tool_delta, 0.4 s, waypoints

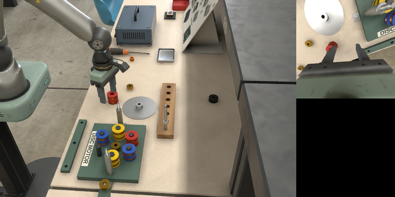R -172 695 873, 0 100 0, -43 0 -90, 60. Camera 782, -3 64 77, 100 4 0

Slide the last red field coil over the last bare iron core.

R475442520500500500500
